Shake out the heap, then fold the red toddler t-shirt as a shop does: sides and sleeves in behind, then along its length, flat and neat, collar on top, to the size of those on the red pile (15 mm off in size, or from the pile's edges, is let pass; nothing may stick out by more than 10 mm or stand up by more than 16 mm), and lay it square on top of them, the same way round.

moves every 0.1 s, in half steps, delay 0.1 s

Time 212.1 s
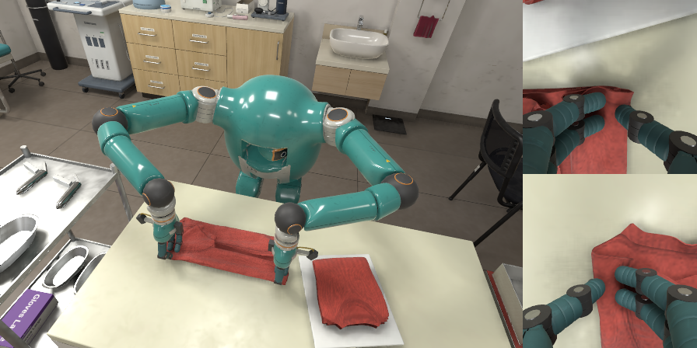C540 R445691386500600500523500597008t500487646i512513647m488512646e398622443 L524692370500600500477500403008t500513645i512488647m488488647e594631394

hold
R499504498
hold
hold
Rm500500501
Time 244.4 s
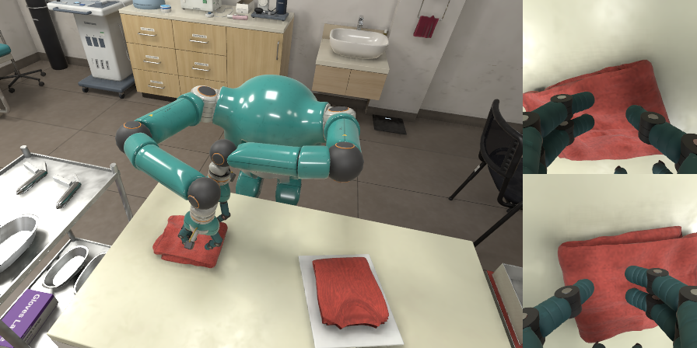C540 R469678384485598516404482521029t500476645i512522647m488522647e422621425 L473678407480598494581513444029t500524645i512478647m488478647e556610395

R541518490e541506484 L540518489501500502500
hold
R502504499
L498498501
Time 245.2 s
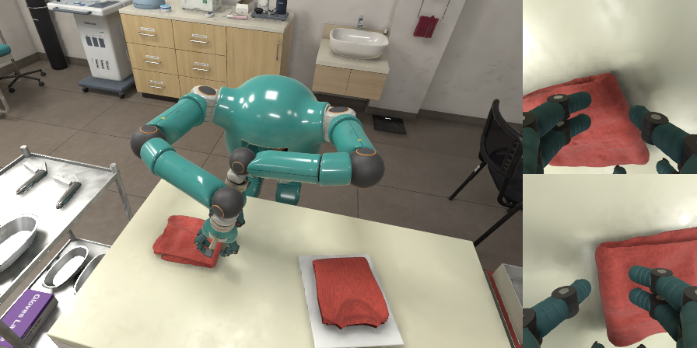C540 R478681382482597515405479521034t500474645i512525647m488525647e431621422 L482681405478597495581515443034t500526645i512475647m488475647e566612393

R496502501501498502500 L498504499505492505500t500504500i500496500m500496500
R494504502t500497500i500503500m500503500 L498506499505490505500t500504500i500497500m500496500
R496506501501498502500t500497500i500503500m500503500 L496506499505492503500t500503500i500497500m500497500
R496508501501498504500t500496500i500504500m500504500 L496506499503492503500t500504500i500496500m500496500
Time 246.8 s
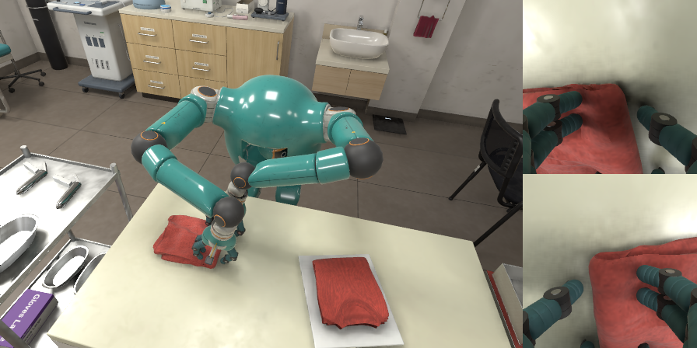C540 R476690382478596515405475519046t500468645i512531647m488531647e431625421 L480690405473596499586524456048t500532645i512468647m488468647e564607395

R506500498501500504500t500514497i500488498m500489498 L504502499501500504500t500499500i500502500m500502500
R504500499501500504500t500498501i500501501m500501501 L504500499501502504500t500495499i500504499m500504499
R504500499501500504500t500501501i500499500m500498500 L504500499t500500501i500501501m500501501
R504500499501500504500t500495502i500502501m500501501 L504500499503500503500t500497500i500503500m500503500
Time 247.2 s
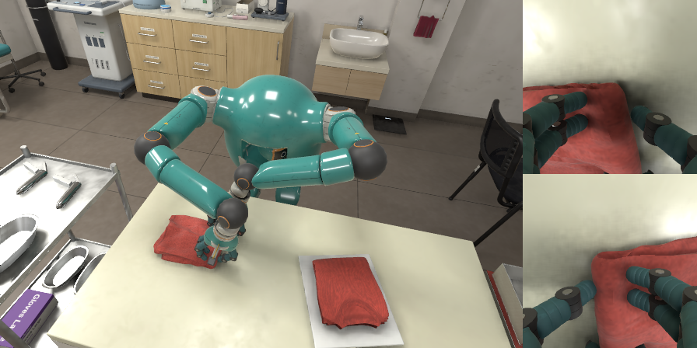C540 R476690382475596516406473518027t500479643i512523646m488523645e433625420 L481690404470595500585527455039t500528645i512472646m488472646e567607394

R504500499501500504500t500499501 L504500499t500500501i500502501
R504500499501500504500 L504500499501500504500t500495499i500504499m500504499
L502500499t500489497i500508498m500508498
Lt500501500i500501500m500500501
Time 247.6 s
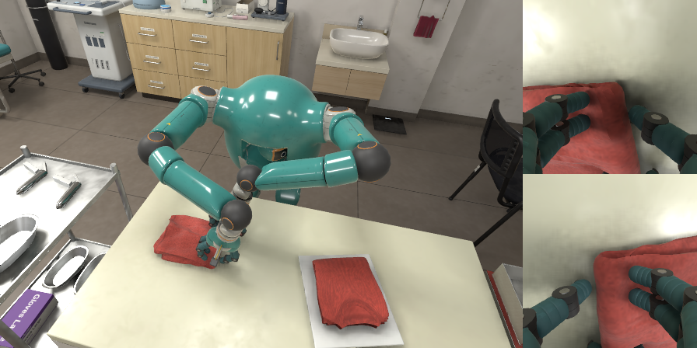C540 R477690382473595516406470518033t500474645i512525646m488525646e436625420 L482690404467595501585530456034t500525645i512474647m488475646e569608394

hold
Li500497501m500496501
hold
Rt500501500 Li500500501m500501500
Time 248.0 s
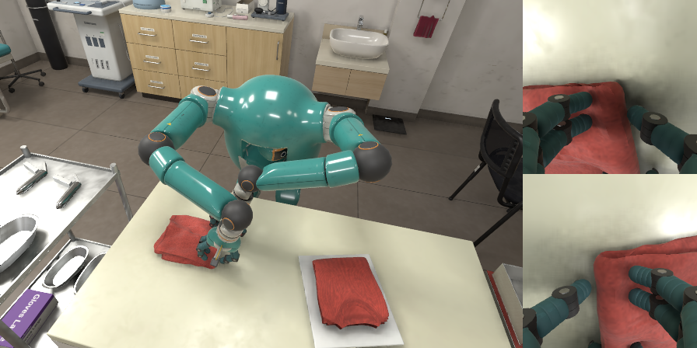C540 R477690382472595516406470518034t500474645i512525646m488525646e436625420 L482690404467594501585530456033t500525645i512476646m488476647e570608394

R500502500501500502500t500502500i500498500m500499500 L500500500501502502500t500498500i500502500m500503500
Rt500506498i500496499m500496499 L500502500502504501500t500494499i500505499m500506499
R500502500501498504500t500502500i500498500m500499500 L500502500502504501500t500499500i500502499m500501499
Rt500507498i500495499m500495499 L498502501501504504500t500495499i500506499m500505499
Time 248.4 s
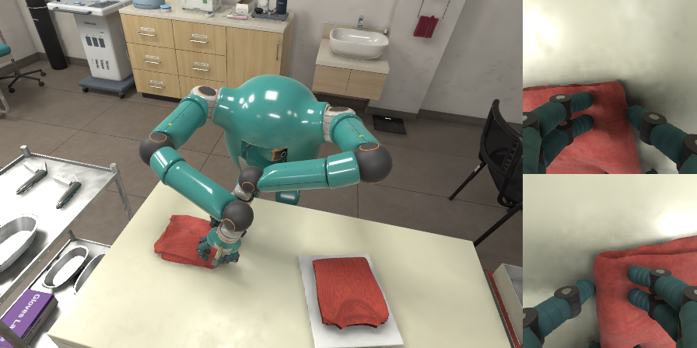C540 R477690382471594517407468518028t500478645i512523646m488523646e437625420 L482690404466594503583531455028t500523645i512478646m488479646e570609394

R498502501501500504500t500499500i500500501m500500501 L498502501501504504500t500499501i500501501m500500501
Rt500505499i500495499m500495499 L500502500502504501500t500496499i500503499m500503499
R498502501501500504500t500511496i500490497m500491497 L500500500502504501500t500488496i500509497m500509497
R498502501501500504500t500517494i500486496m500487496 L498500499501504504500t500482493i500514495m500515495
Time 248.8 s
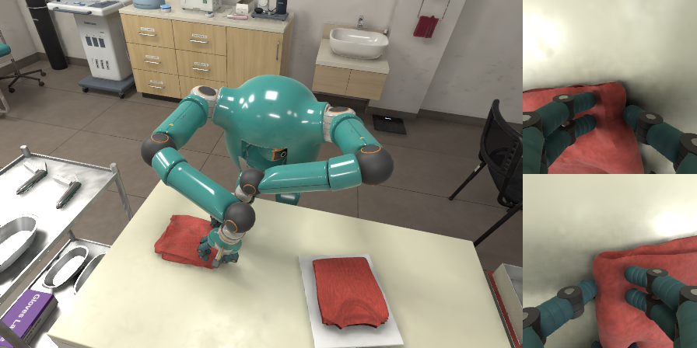C540 R477690382469593517408466517021t500482644i512520646m488520646e438626419 L481691404465593505581533452022t500520644i512481646m488481646e571610393

R498502501501500504500t500520491i500483494m500483494 L498500499501504504500t500480491i500516494m500516494
R498500501501500504500t500514494m500487496e506488500 L498502501502504501500t500486494i500513496m500512496
R498500501502498506500t500514494i500487495m500486495 L498502501502504501500m500511497
R498502501500498506500t500513495i500488496m500487496 L496502501501504504500t500489496i500510497
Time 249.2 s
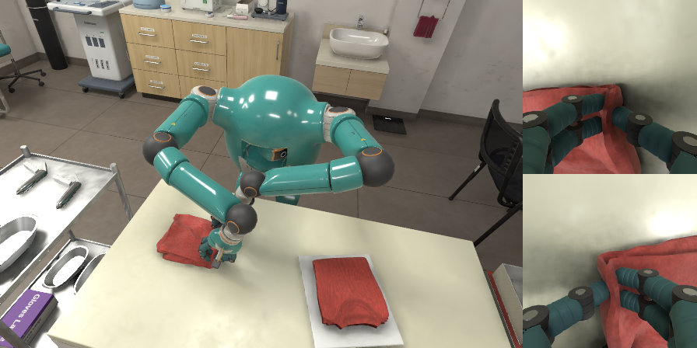C540 R476690382466592518409463517004t500492641i512512644m488513644e439625419 L481691404463593507579535450004t500510641i512489644m488489644e572612393

R498502501t500512495m500488496 Lt500490496i500509497m500510497
Rt500510495i500489496m500489496 Lt500491497i500508498m500509497
Rt500508497i500491497m500490497 Lt500494498i500506498m500507498
Rt500506498i500493498m500493498 Lt500496499i500504499m500505499
Rt500504500i500495499m500495499 L500500500t500498500i500502500m500502500
Rt500503500i500496500m500496499 Lt500500501i500500501m500501500
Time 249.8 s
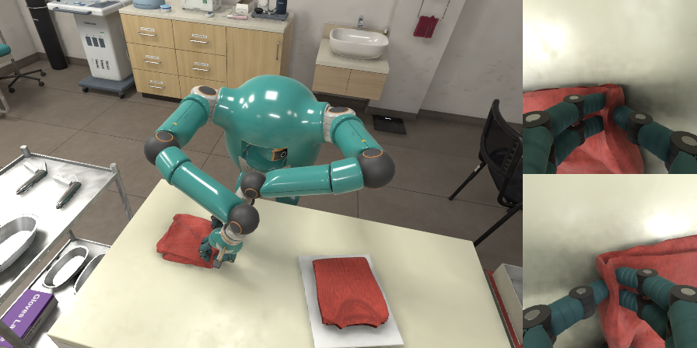C540 R476691382463591517409461516005t500491643i512512645m488513646e440624419 L480691404462592508578537449006t500512644i512489645m488489646e573612393

Rt500505498i500494498m500494498 Lt500497499i500503499m500503499
Rt500514493i500487495m500487495 Lt500489495i500509496m500510496
Rt500520489i500482492m500482492 Lt500480490i500516493m500516493
Rt500522488i500480491m500480491 Lt500477487i500519491m500519491
Rt500522487 Lt500477487m500519491
Rt500522487m500479491 Li500519491
Ri500480490m500479490 Lt500477487
Rt500522487 Lm500520490
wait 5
R498490499498504494500 L500490500493502496500
R498480499497508490500 L498478501485502492500
R496474501497510488500 L497474503485500490500
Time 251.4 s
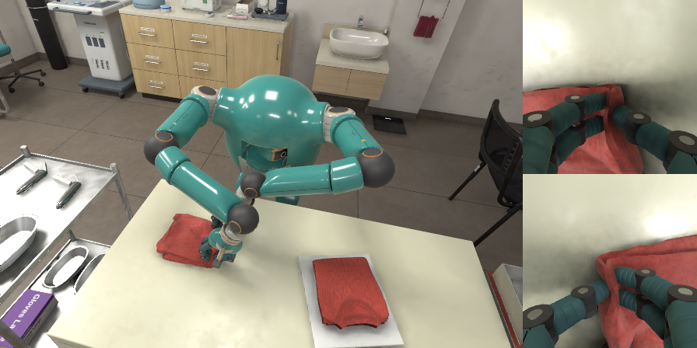C540 R476690382465592518409462517003t500492643i512511646m488512646e439624419 L481690404463593506578535448003t500510643i512490645m488490645e572611393

R498474501496508487500 L499476502487500489500
R498474501495506489500 L498476501490502488500
R494476502497504490500 L494474502494504487500
R494476502497504488500 L492474502497504488500
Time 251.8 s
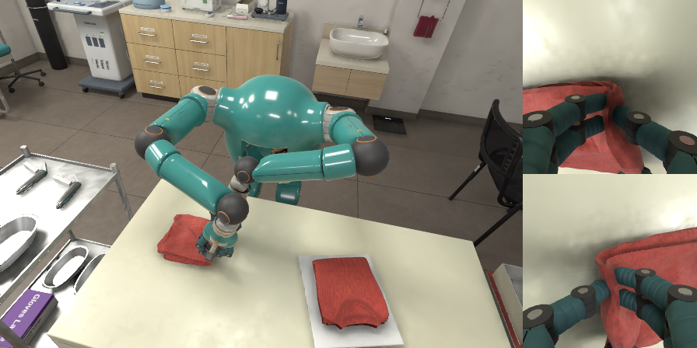C540 R475684382474595516407471524002t500492643i512511645m488512646e434621421 L480684404470595497580523445003t500510643i512490645m488490645e567604395

R492476500497504488500 L492476502497502488500
R490476501497504490500 L490476503497502488500
R490478501497502490500 L488478503495502491500
R492486502 L492486502
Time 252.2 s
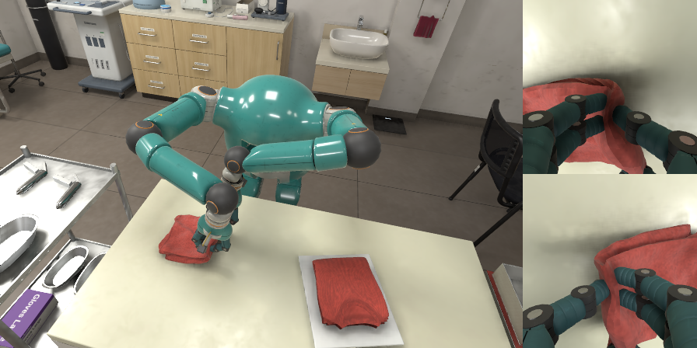C540 R474679382483597515406479527002t500492643i512511645m488512646e428619423 L478679405479598495581515443003t500510643i512490645m488490645e561600397

L499496502499500498500
L502500499
R501500498
L500500500
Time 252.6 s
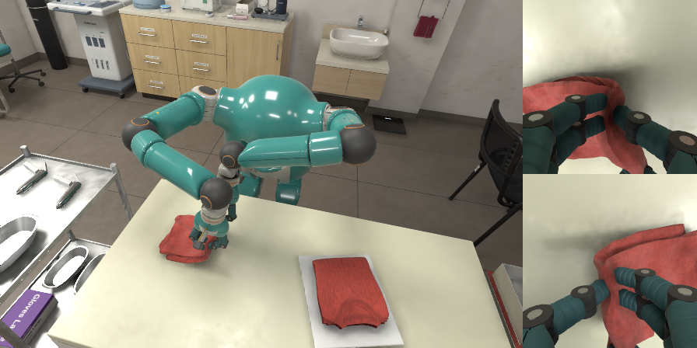C540 R473677383485598514406482527002t500492643i512511645m488512646e426618424 L478677405481598494581512442003t500510644i512491645m488490645e559599398

hold
R498498501499502498500 L500498500
R494484502498502494500 L496484501499502496500
R488470503500504492500 L492470502498502492500e483476513
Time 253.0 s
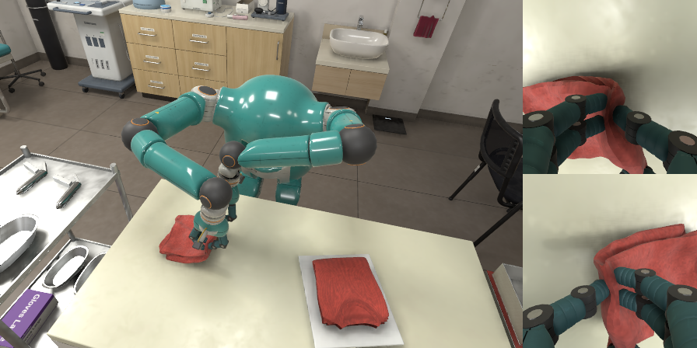C540 R473677382486598514406483528002t500492643i512511645m488512646e425618424 L478677405481598494581512442003t500510644i512491645m488490645e559599398

R486464502500504492500 L491464505498502492500
R486464502497504490500 L492464502497502490500
R487462499497504490500 L492464500497502490500
R487462499497504490500 L492462500498504492500
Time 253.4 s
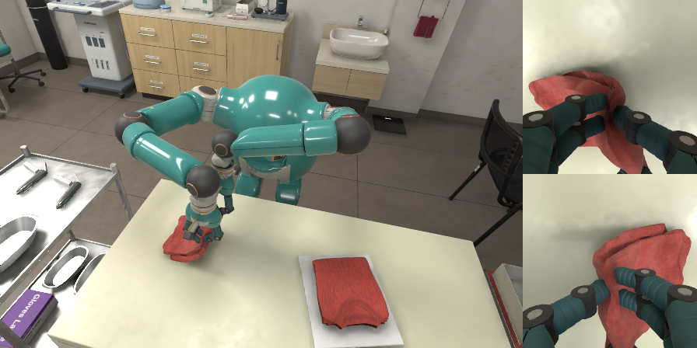C540 R470669383493599513406490531002t500492643i512511645m488512646e421615427 L476669405488599493580506441003t500510644i512491645m488490645e555594401

R487462499498504492500 L493462498498504492500t500476486
R487462499498506492500 L495462497498502492500
R487462499498506492500 L493462496498502492500
R487462498498506492500 L493462496496502493500
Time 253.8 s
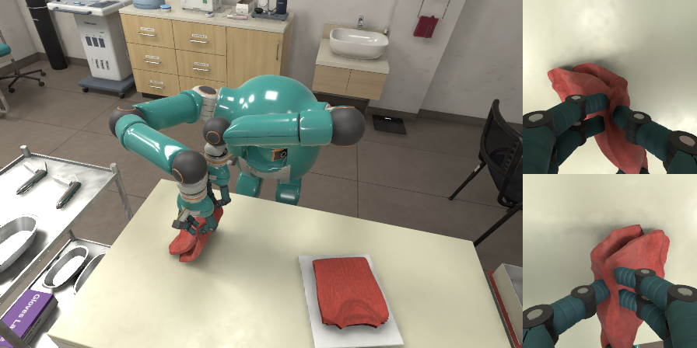C540 R468660383500599511406496535002t500492643i512510645m488512646e417612430 L475660405493599491579500439003t500510644i512491645m488490645e552591403

R488462495498506492500 L495462495496502493500
R490462494498506492500 L494464493498502492500
R490466494498510492500 L496466493498504492500
R491468492495514491500e489480513 L498468492496508493500
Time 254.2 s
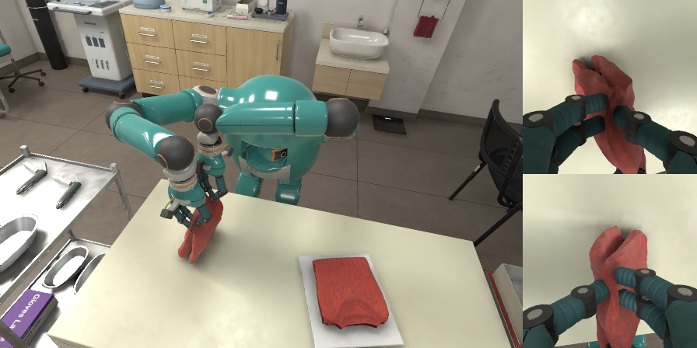C540 R465652382506599509408502539002t500492643i512510645m488512646e414609432 L473652403499599490578494438003t500510644i512491645m488490645e548588406

R495468491495516491500e491480513 L505468488494510493500
R499466488495518491500e496486507 L510468483493510491500
R501470487495518491500i500481491e495494505 L516468477493510491500
R502472485493520491500 L520472474494510493500
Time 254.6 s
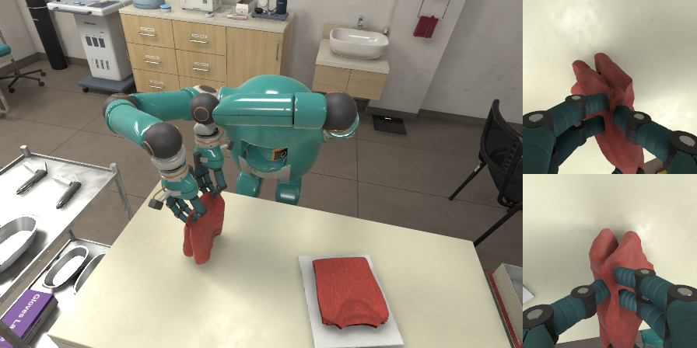C540 R465645379514599504414510550002t500492643i512510645m488512646e412606435 L475645400504599485573487433003t500510644i512491645m488491645e547585409

R504476484493520491500 L521476473496510493500
R504478484493520491500 L520478474496512493500
R504482486494518493500 L520482474495512495500
R504486486495518495500 L520486474493512496500
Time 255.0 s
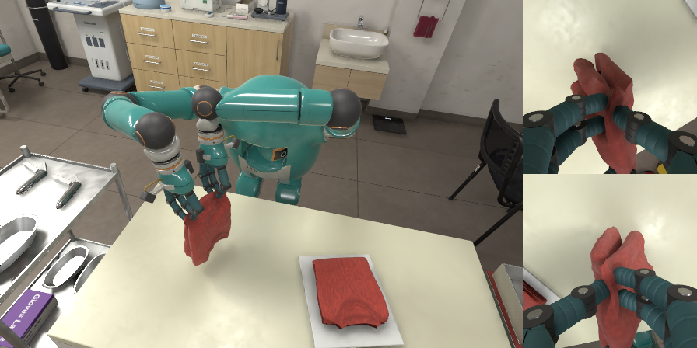C540 R465640376521598497423518562002t500492643i512510645m488512646e412605436 L479639394507598482566482427003t500510644i512491645m488491645e549583409

R508488485497518497500 L521488473493512496500
R510488483497518497500 L521488473495512497500
R512490482495518497500 L521488473496514499500
R514490484495518495500 L523490471495514497500
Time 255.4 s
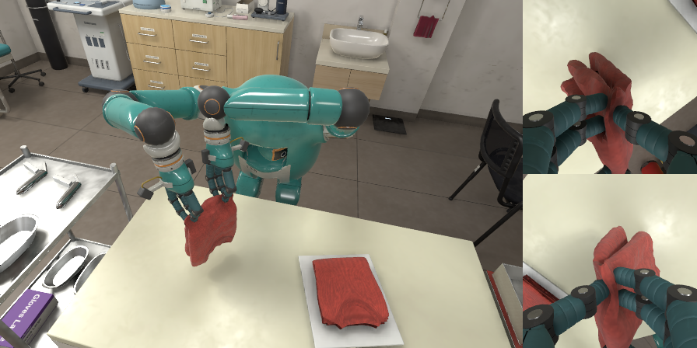C540 R467637372522597491433522571002t500492643i512510645m488512646e413603436 L484637388507597477558477422003t500510644i512491645m488491645e553582408

R516490483495518495500 L523490471495512497500
R515490481495518497500 L522490469495512497500
R515490479495518497500 L524490468495512497500
R517492481495518495500 L524492468495512497500
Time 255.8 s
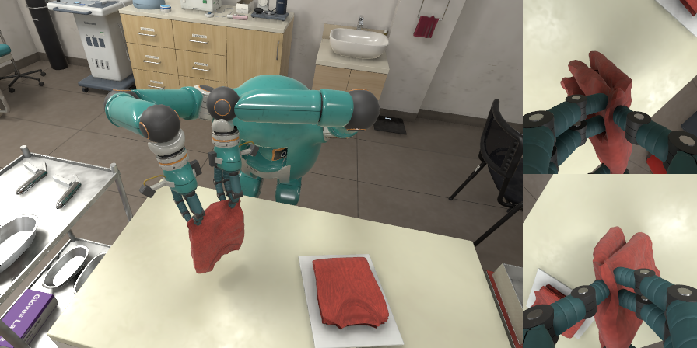C540 R471634368523596484444526579002t500492643i512510645m488512646e414602435 L489634381507596473550473418003t500510644i512491645m488491645e558582407

R517494481495518495500 L524494468493514498500
R517494479495518497500 L522494469493514498500
R517494479495518497500 L522494469495512497500
R517494479495518497500 L522494469495512497500
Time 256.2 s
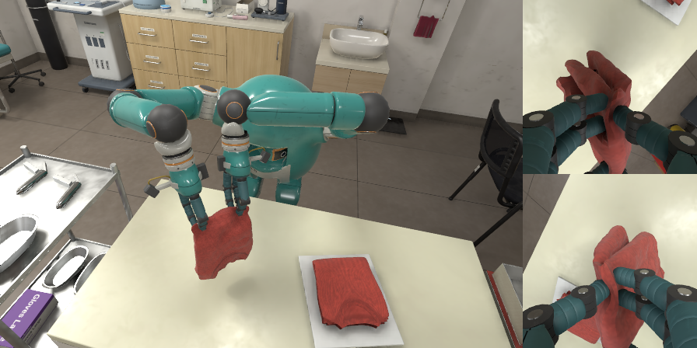C540 R475633363523595478456531584002t500492643i512510645m488512646e417601433 L495633374505595468541469414002t500510644i512491645m488491645e564583406

R515496479495518497500 L522494467496512499500
R515496481495516495500 L520496469496512499500
R515496479493516498500 L520498467494512500500
R515498479494514500500 L520498467494512500500
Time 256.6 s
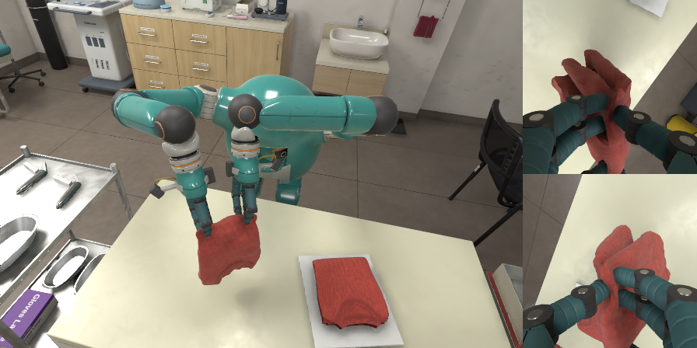C540 R478632359522593471468535588002t500492643i512510645m488511646e420601432 L499632367503593464533465412002t500510644i512491645m488491645e569584405

R516498477496514499500 L520496467494512500500
R514498477495514497500 L518496468496512499500e519500501
R514498477493514498500 L517498466496512499500
R514498477494514500500 L517498466494512500500
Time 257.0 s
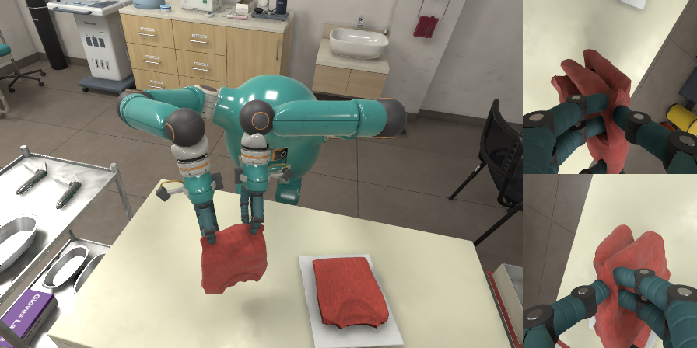C540 R481632353520592465478539589002t500492643i512510645m488511646e424600430 L504631360500592461524462411002t500510643i512491645m488491645e573585404

R516498477496514499500 L517498466494512500500
R516498475496514499500 L517498466496512499500
R516498475496514499500 L517498464496512499500
R516498475494514500500 L515498465494512500500
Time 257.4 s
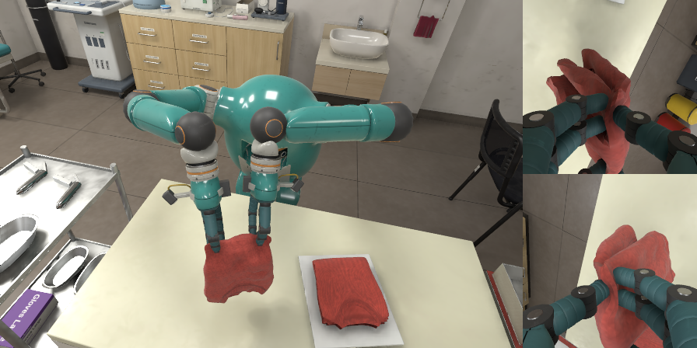C540 R484631348516590460488542590002t500492643i512510645m488511646e429599428 L507631352497590457516458410002t500510643i512491645m488491645e577587404

R516500475494512500500 L515498465494512500500
R514500477496512499500 L515500467496510499500
R510500485498508499500 L509500479
L502500493498502501500
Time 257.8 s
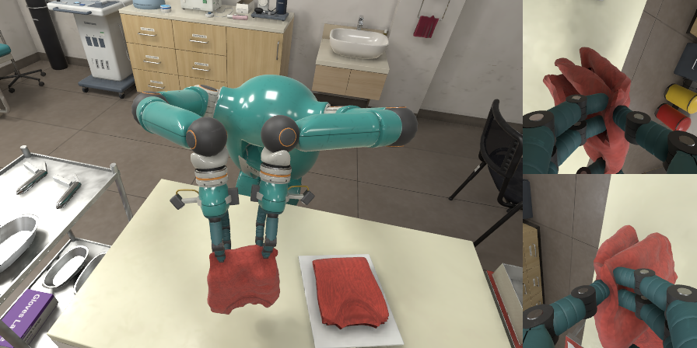C540 R488631343513589456496545589001t500492643i512510645m488511646e435599426 L511631345494589455508455411002t500510643i512491645m488491645e580589403

hold
hold
hold
hold
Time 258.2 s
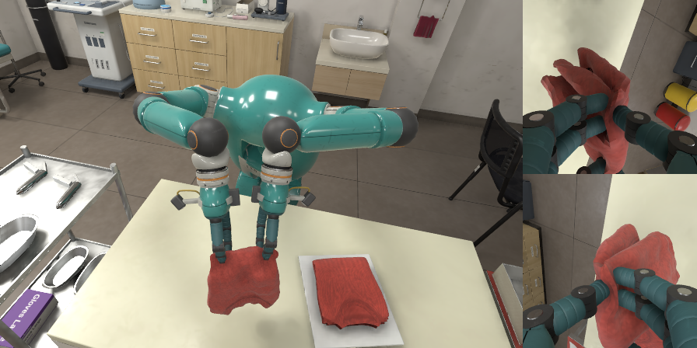C540 R488631342513589455497545589001t500492643i512510645m488511646e436599426 L511631344494589454508455411002t500510643i512491645m488491645e581589403

hold
hold
hold
hold
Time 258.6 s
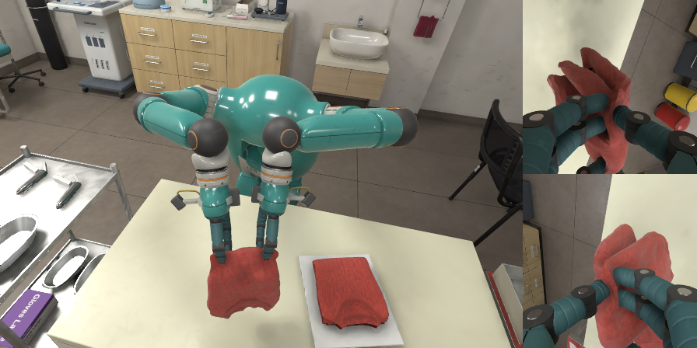C540 R488631342513589455497545589001t500492643i512510645m488511646e436599426 L511631344494589454508455411002t500510643i512491645m488491645e581589403

hold
hold
hold
hold
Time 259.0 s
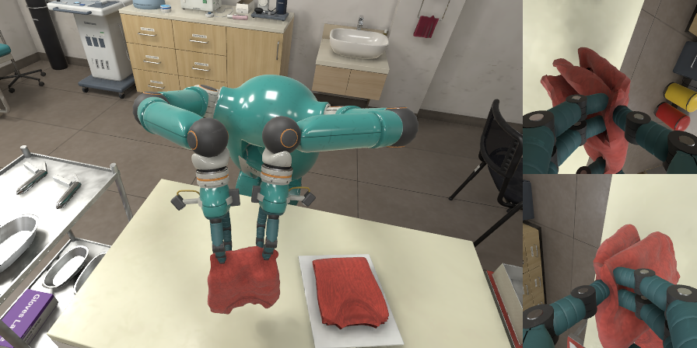C540 R488631342513589455497545589001t500492643i512510645m488511646e436599426 L511631344494589454508455411002t500510643i512491645m488491645e581589403

hold
hold
L502500499
R498500501
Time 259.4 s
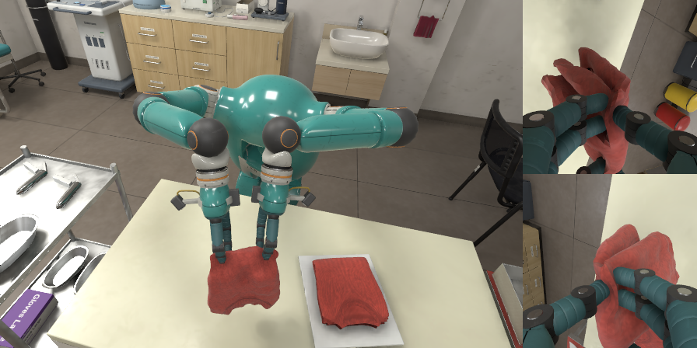C540 R488631342513589455497545589001t500492643i512510645m488511646e436599426 L511631344494589454508455411002t500510643i512491645m488491645e581589403

R496500501 L502500499499500498500
L504500501
R496500499501500502500
L504500499
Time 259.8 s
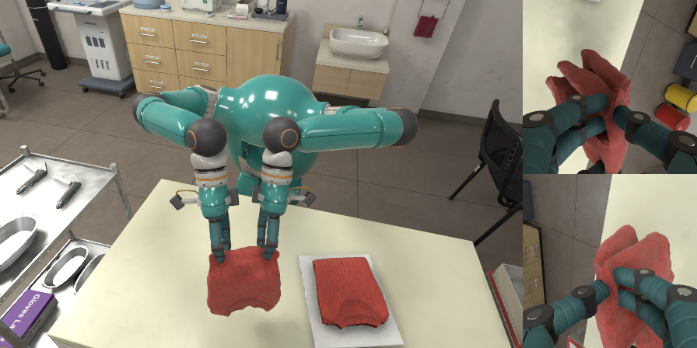C540 R487631343513589455496545589001t500492643i512510645m488511646e436599426 L511631344494589454508454411002t500510643i512491645m488491645e581589403

R498500501 L504500499
R496500501498502501500 L504500499501498498500
R494500500
R496500499501500502500 L502498501
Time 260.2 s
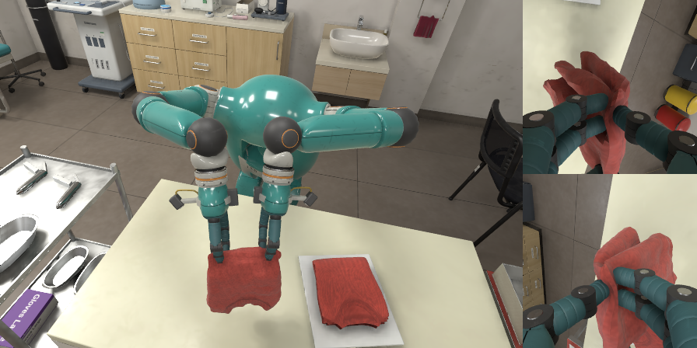C540 R487631343511588455497546589001t500492643i512510645m488511646e435599426 L512631344496589454508455411002t500510643i512491645m488491645e581589403

hold
R500500500
Rt500522487 L502500499
hold
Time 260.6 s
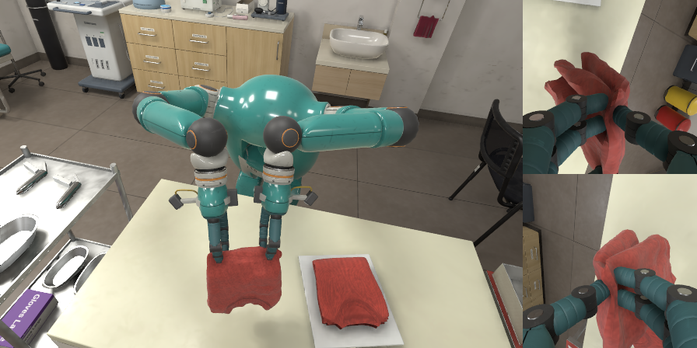C540 R486631343511589455496545589001t500493643i512510645m488511646e436599426 L512631344496589454508455411002t500510643i512491645m488491645e581589403

hold
hold
hold
Ri500480490
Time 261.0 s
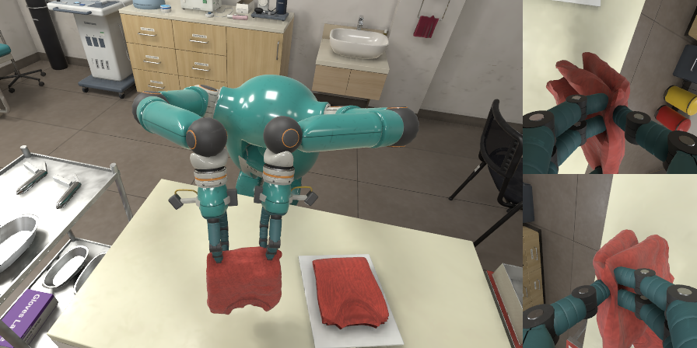C540 R486631343511589455496545589001t500493643i512510645m488511646e436599426 L512631344496589454508455411002t500510643i512491645m488491645e581589403

hold
hold
L500500500
hold
hold
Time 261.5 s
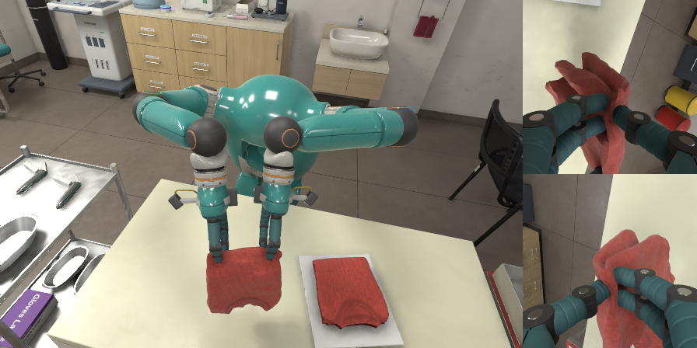C540 R486631343511589455496545589001t500493643i512511645m488511646e436599426 L512631344496589454508455411002t500510643i512491645m488491645e581589403

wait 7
B500503500
Rm500480490 B499508500
B499512500
B498516500
B498520500
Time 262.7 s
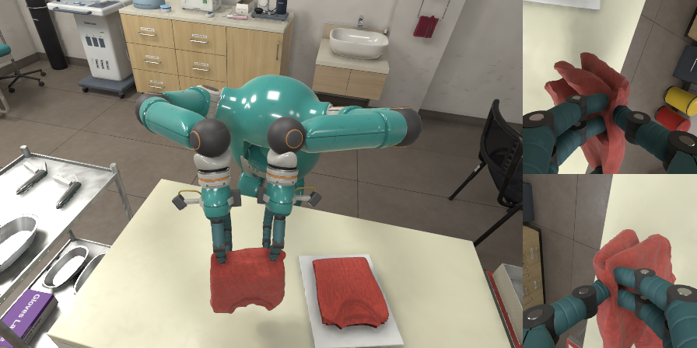C540 R489631342511589455496545589001t500493643i512511645m488511646e438599426 L515631344496589454508455411002t500510643i512491645m488491645e584589402

B498524500
B498527500
B497530500
B497533500
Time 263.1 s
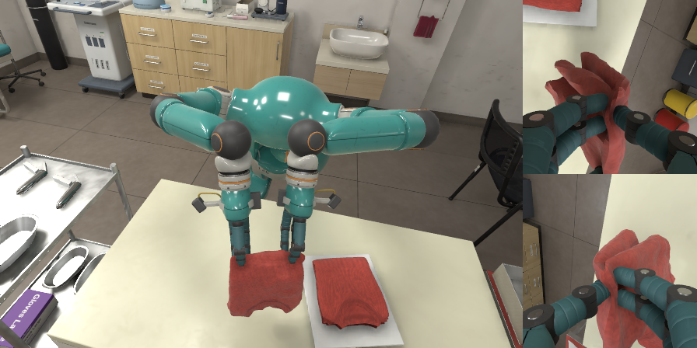C540 R499631341511589455496545589001t500493643i512511646m488511646e449599424 L525631343496589454508455411002t500510643i512491645m488491645e594589401

B497534500
B496536500
B496537500
B497537500
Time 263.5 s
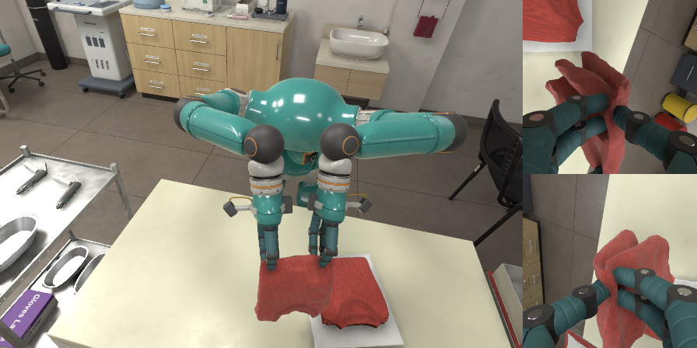C540 R514631339511589455496545589001t500493643i512511646m488511646e464599422 L540631340496589454508455411002t500510643i512491645m488491645e609589399

B497537500
R498500499 B496537500
B496535500
B497534500
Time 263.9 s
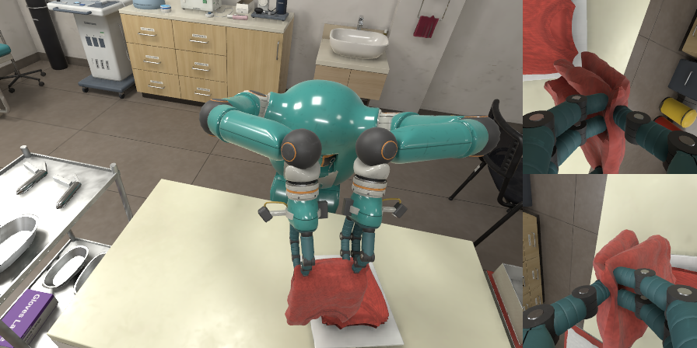C540 R530631337511589455496545589001t500493643i512511646m488511646e480599420 L557631338496589455508455411002t500510643i512491645m488491645e626589397

B497532500
B497529500
B498526500
B498523500
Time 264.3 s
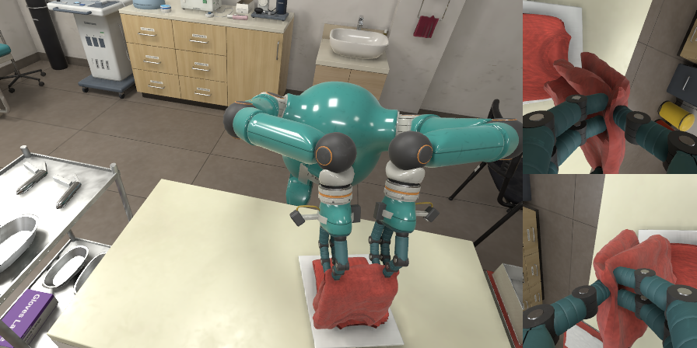C540 R545631335511589455496545589001t500493643i512511646m488511646e494599419 L571631336496589455508455411002t500510643i512491645m488491645e640589395

B498519500
B499515500
B499511500
B499507500
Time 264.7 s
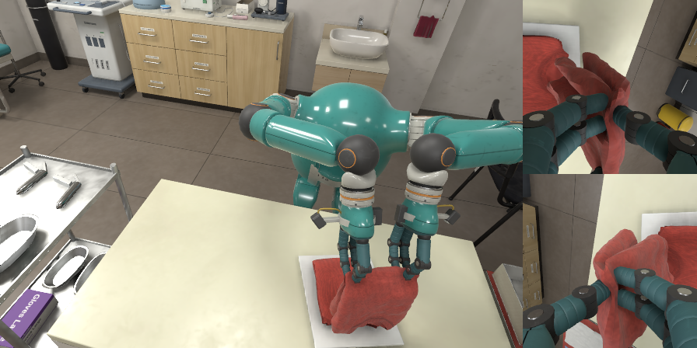C540 R554631334511589455496545589001t500493643i512511646m488511646e503599417 L580631335495589454508455411002t500510643i512491645m488491645e648589394

hold
hold
hold
hold
